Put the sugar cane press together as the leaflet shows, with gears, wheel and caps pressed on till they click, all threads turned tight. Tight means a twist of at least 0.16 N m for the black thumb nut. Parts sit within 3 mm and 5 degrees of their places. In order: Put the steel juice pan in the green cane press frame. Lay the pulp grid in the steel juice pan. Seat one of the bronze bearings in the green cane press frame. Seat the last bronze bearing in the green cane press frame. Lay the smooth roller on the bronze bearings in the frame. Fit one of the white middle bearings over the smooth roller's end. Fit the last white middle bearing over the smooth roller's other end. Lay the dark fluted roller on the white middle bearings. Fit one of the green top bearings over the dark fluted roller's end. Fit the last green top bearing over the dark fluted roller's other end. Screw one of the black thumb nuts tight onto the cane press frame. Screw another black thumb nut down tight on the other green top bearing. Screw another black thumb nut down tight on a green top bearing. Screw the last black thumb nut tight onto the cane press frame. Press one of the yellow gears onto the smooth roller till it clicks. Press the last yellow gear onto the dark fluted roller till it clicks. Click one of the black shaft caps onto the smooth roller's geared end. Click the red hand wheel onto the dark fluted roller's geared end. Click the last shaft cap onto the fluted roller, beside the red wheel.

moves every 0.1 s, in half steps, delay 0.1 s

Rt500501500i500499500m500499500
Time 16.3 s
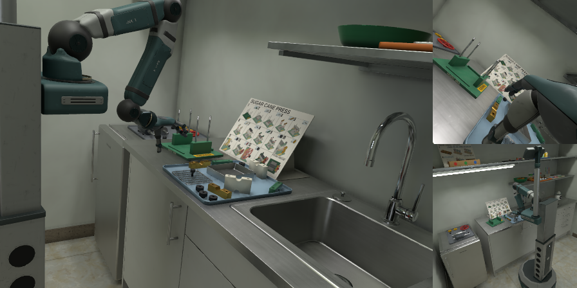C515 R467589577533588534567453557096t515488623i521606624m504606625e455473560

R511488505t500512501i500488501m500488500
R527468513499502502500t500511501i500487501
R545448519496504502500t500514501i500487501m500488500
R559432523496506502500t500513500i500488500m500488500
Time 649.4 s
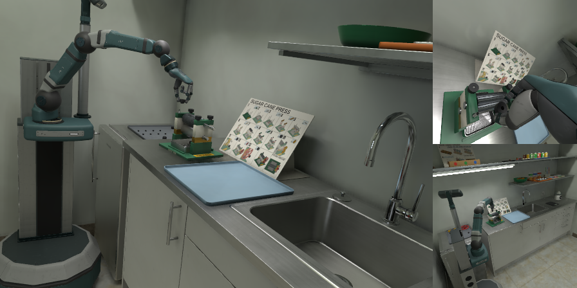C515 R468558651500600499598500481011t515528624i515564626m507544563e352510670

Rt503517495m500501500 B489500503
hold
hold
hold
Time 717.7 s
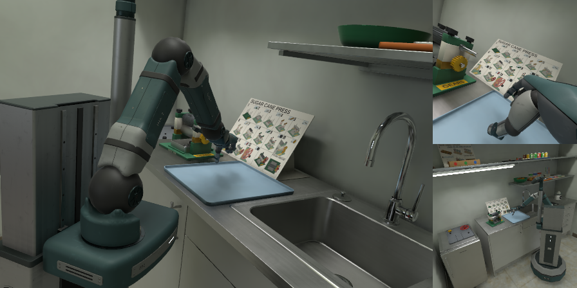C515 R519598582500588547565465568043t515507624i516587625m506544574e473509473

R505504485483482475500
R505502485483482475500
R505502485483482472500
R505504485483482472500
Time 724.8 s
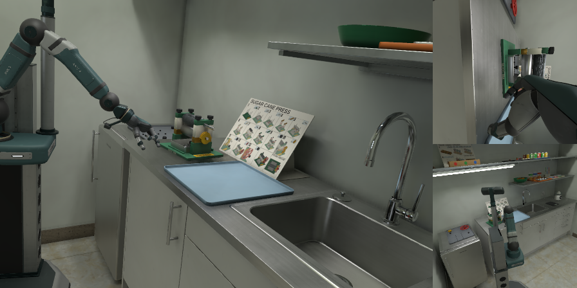C515 R443603603552573456565500576043t515507624i516587625m506544574e333505590

B431503460
B433503462
B435503463
B437503465
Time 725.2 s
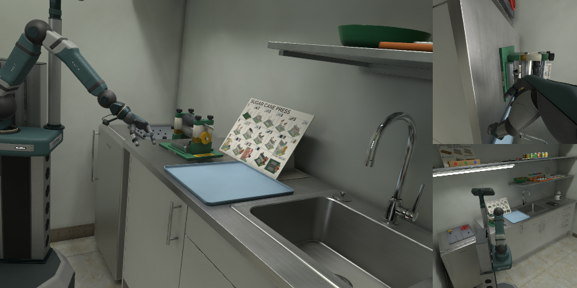C515 R437603613546573450574500568043t515507624i516587625m506544574e326505614

B440502467
R500500500 B442502469
B445502469
B448502470
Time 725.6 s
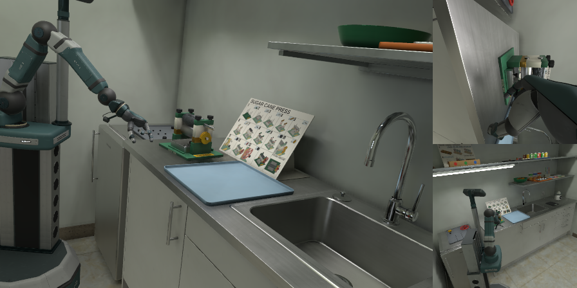C515 R432603622541573445580500560043t515507624i516587625m506544574e322505636

B451502473
B454501476
B457501478
B460501479
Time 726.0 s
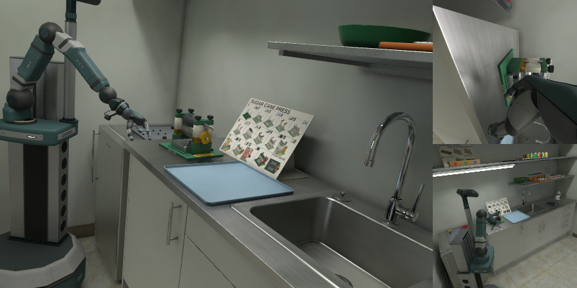C515 R429603631536573442585500552043t515507624i516587625m506544574e320505654

B463501481
R501500502 B467500484
B471500486
B474500486
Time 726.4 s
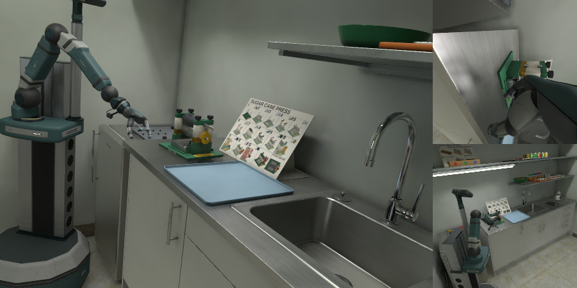C515 R427603638532573440588500547043t515507624i516587625m506544574e320505668

B478500487
B482500490
B485500492
B489500493
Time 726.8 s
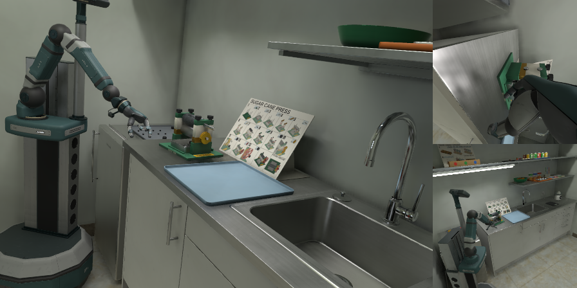C515 R426603641530573439590500544043t515507624i516587625m506544574e321505676

B493500494
hold
hold
hold
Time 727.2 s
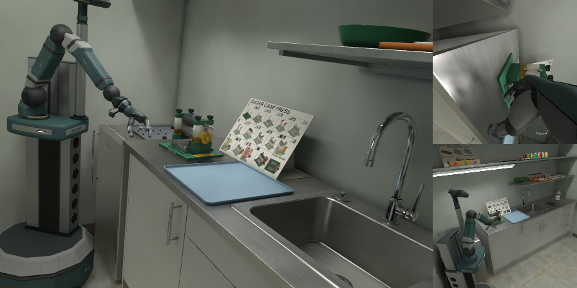C515 R426603643530573438590500543043t515507624i516587625m506544574e321505679

hold
hold
B500500500
B500500504
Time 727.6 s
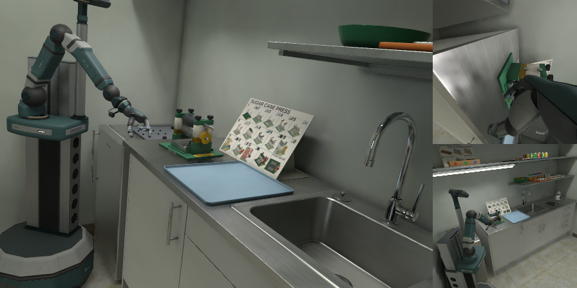C515 R426603642529573438590500543043t515507624i516587625m506544574e321505679

B500500512
B500500521
B500500531
R501500502 B500500540
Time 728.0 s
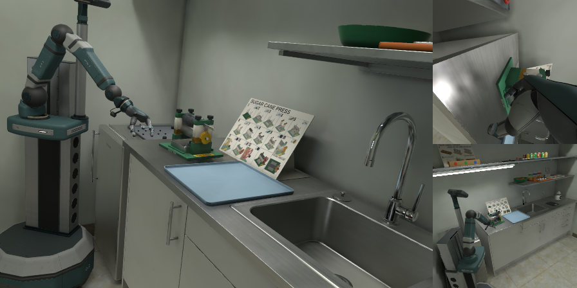C515 R429603648532573440588500547043t515507624i516587625m506544574e322505680

B500500548
B500500555
B500500563
R499500503 B500500569
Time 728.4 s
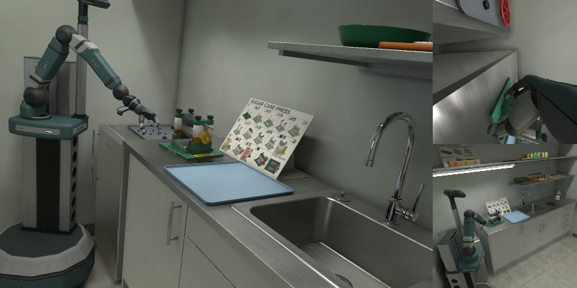C515 R436603670541573445580500560043t515507624i516587625m506544574e325505685

B500500573
B500500577
B499500580
B499500582
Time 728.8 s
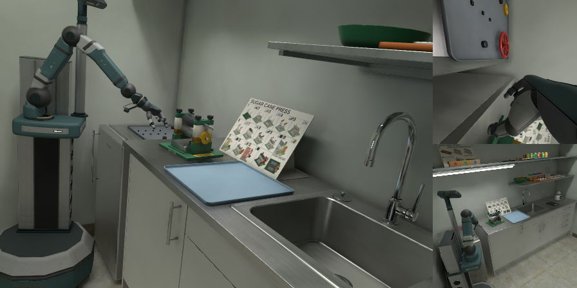C515 R440603704552573456565500576043t515507624i516587625m506544574e328505694

B500500583
B500500583
B500500580
B500500578
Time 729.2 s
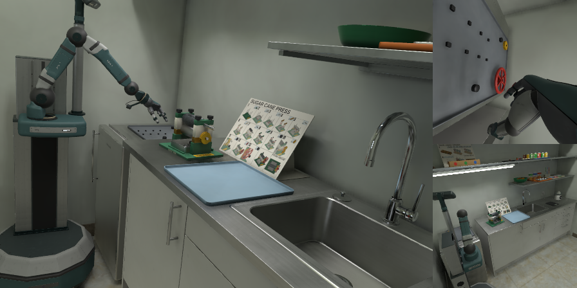C515 R435603741561573470545500589043t515507624i516587625m506544574e330505704

B500500574
B499500569
B499500564
B500500557
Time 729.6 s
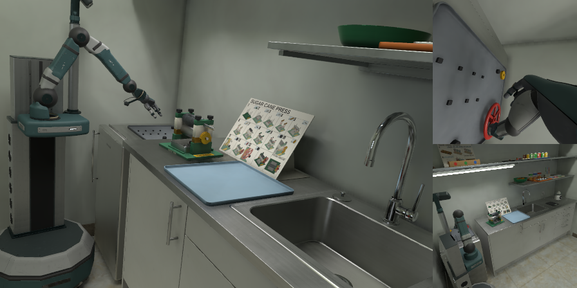C515 R424603772566573483524500597043t515507624i516587625m506544574e329505714

B500500549
R501498498 B500500540
B500500531
B500500522
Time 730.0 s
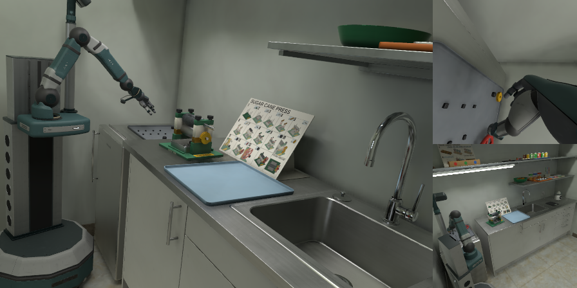C515 R413603790568573493511500599043t515507624i516587625m506544574e327505720

R501500498 B500500513
R501500498
hold
hold
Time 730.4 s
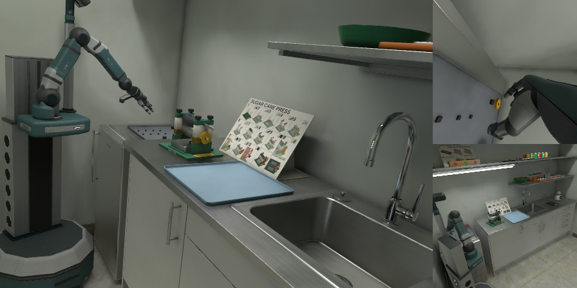C515 R411603794568573495507500600043t515507624i516587625m506544574e326505721

hold
hold
E486495
E459486
E427476
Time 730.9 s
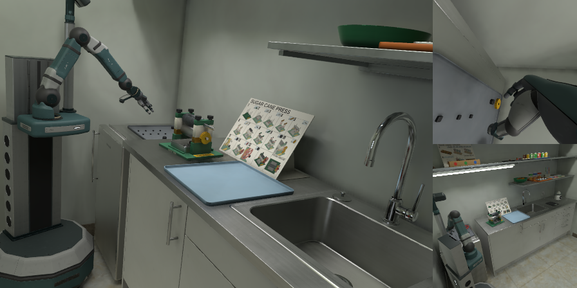C515 R411603794568573495508500600043t515507624i516587625m506544574e326505721

E404468
E400467
E418472
E449483
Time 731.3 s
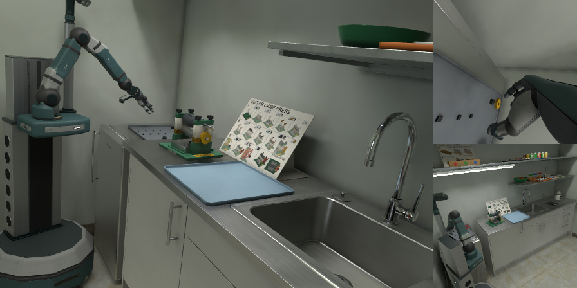C515 R411603794568573495508500600043t515507624i516587625m506544574e326505721

hold
hold
hold
hold
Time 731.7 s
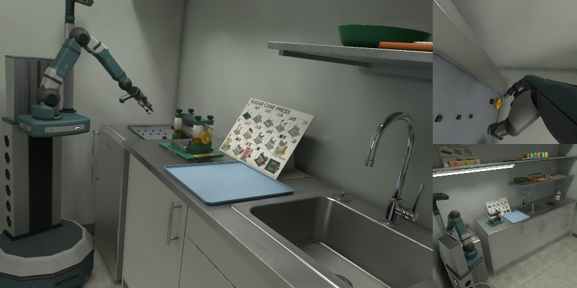C515 R411603794568573495508500600043t515507624i516587625m506544574e326505721

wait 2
R520508519t500499500
R545516541
R565526558
R574528566
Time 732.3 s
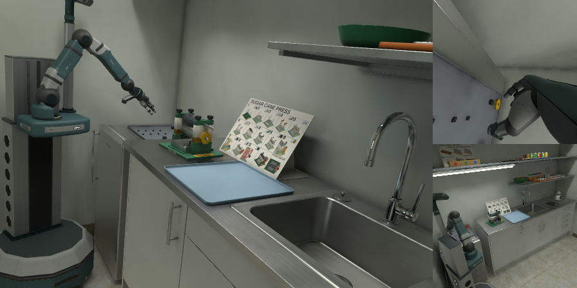C515 R415604798568573495508500600044t515506624i516587625m506544574e330508725

R576530570
R578530572
R576530570502500500500
R572528568
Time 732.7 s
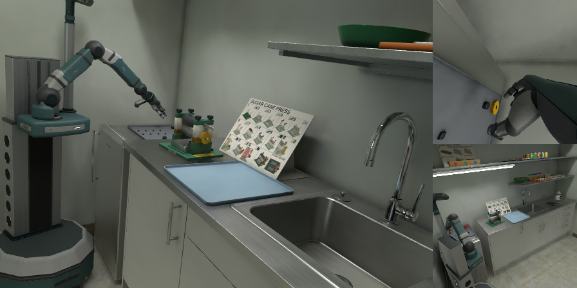C515 R432611813568573494508501600044t515506624i516587625m506544574e343521736

R564524560
R553520551
R541514539
R529510529
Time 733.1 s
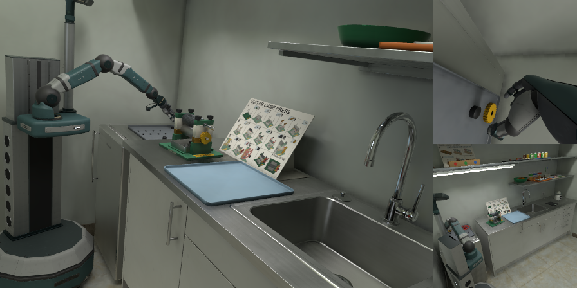C515 R446616825568574494509501600044t515506624i516587625m506544574e352537745

R514504516
R502500506
hold
R498498500500500500500
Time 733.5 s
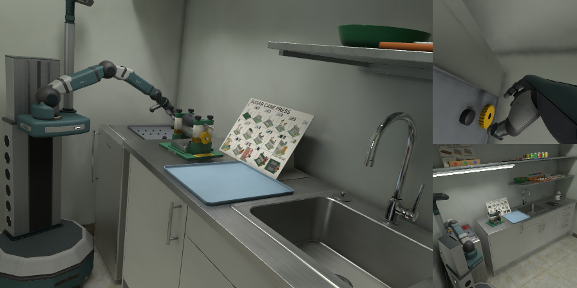C515 R450618829568573494508500600044t515506624i516587625m506544574e355544747

R500500500
hold
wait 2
R516516498500502500500
R532534495500504500500
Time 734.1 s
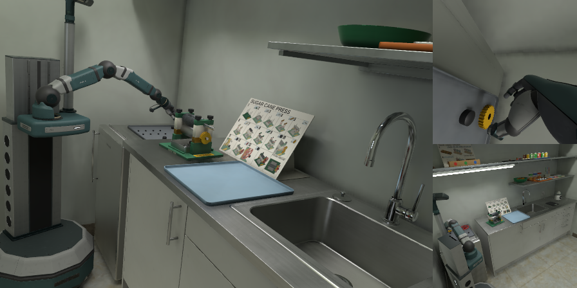C515 R450618829568573494509500600044t515506624i516587625m506544574e355544747

R536542495500504500500
R532536495
R528528495500502498500
R524524497502502500500
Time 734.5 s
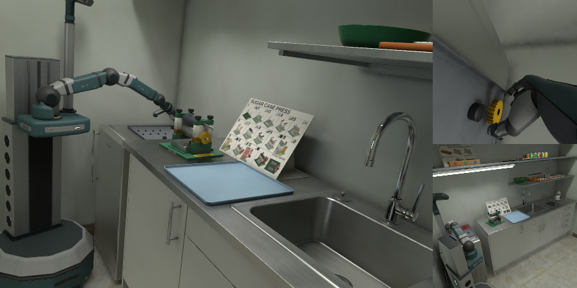C515 R457626828568573492511501599044t515506624i516587625m506544574e359553749

R514514500502502500500
R504504500
hold
hold
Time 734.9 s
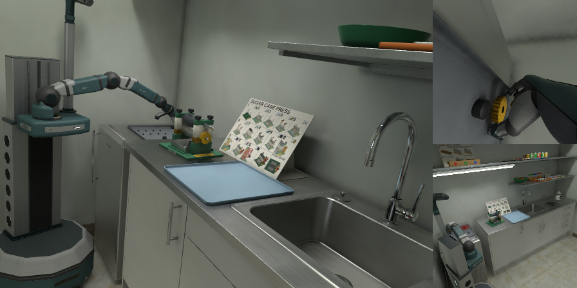C515 R460628828568573492512500599044t515506624i516587625m506544574e361558749

hold
Rt500511500i499488500
hold
Rt501511500i500488500
Rt501504500
Ri501494499m500500499
Rt502511499i502487498m500500497
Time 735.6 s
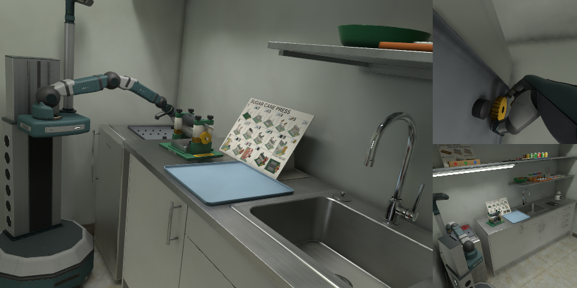C515 R460628828568573492512500599032t514514625i515577626m506544574e361558749

Rt502517497i502482496
Rt502518497m500500497
Rt502520497i502481496m500500497
Rm500500497
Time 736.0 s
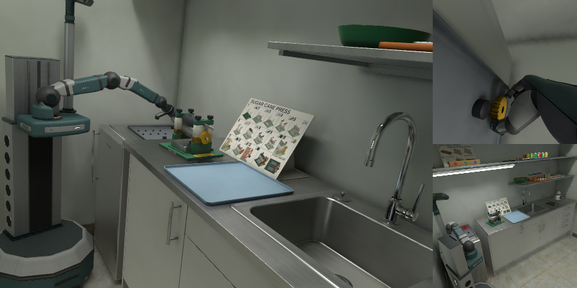C515 R460628828568573492512500599030t514514624i515575625m506544571e361558749

R500492500m500500497
R500476500
R498456502504502502500m500500497
R494440506510508506500
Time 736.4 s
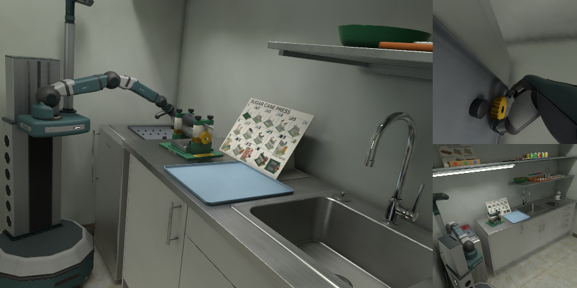C515 R460627828568573492512500599030t515514624i515575625m506544568e360557749

R490438510516512510500m500500497
R488446514522516513500
R486456514526518515500m500501498
R486458514526518515500
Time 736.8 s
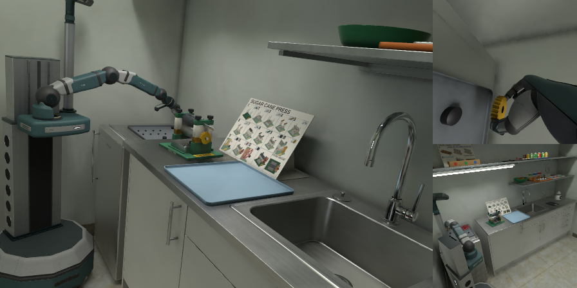C515 R458615830562578495521490597030t515514624i515575625m506544565e358551748

R486458516526518515500
R486458516526516515500
R486460514526516515500
R486458514528516515500
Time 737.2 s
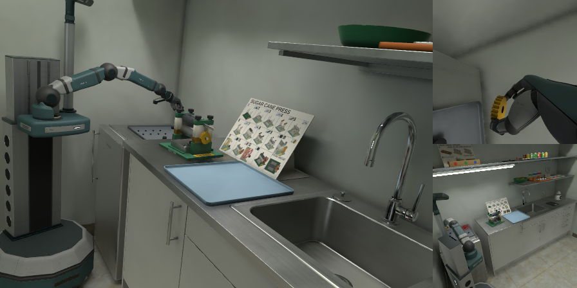C515 R455606834552585503535475590030t515514624i515575625m506545563e356546747

R484458514528516515500
R484458514526516515500
R486460514526514517500
R486460514526514517500
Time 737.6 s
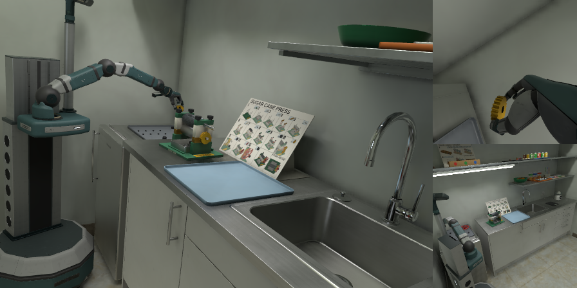C515 R451598838543589515549462578030t515514624i515575625m506545563e354541746

R484460514528514517500
R484460514528514517500
R484460512526514517500
R484460512526512517500
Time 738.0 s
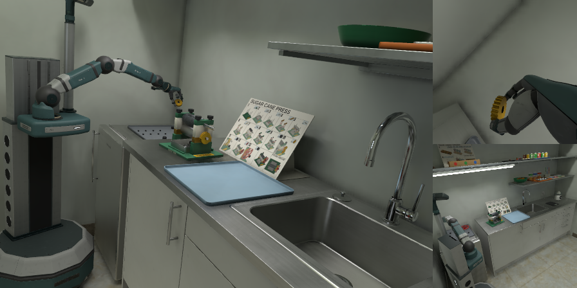C515 R448589841534589529563455563030t515514624i515575625m506545563e352537745

R484460512528512517500
R484462512528512517500
R486462512528512517500
R484462512526512519500
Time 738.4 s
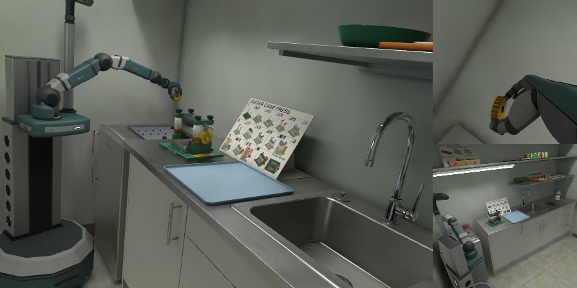C515 R444581845527586544574452547030t515514624i515575625m506545563e349533744

R482462512526510519500
R482462512528510519500
R484464512528510519500
R486464512526510517500
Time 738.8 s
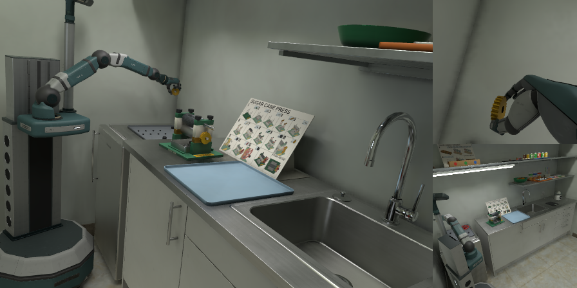C515 R441572848519578559584456531030t515514624i515575625m506545563e347530743

R486466510524508517500
R486472508520506515500
R488476508516504512500
R492482506512504508500
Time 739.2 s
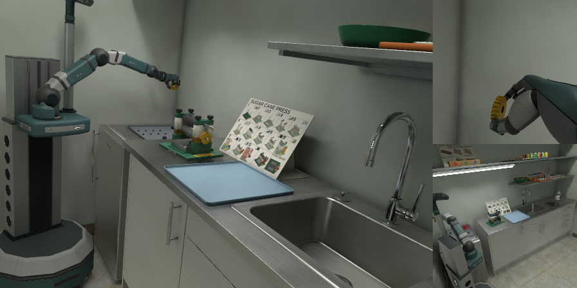C515 R438565851514568572591463518030t515514624i515575625m506545563e345528743

R496490504508502506500
hold
hold
hold
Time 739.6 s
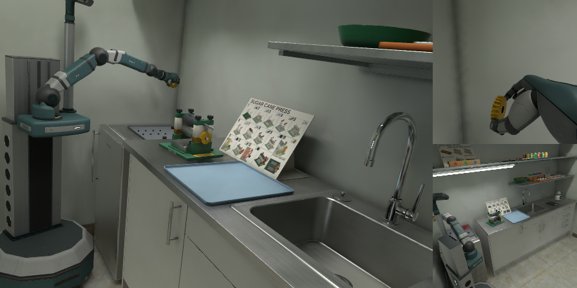C515 R437562852512564576593466514030t515514624i515575625m506545563e344527743

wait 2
R500498498 B501500499
B504500492
B509500482
B514500472
